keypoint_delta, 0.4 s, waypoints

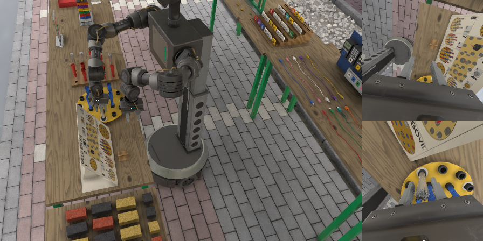R -427 1412 1297, 0 100 0, -100 0 -1, 42. L -194 1219 1063, 0 100 0, -97 0 -25, 42. Base. Camera 2343, 3 75 66, 100 -4 0

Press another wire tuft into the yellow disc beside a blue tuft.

R500490500501501501501501501 L500500500 B500500500
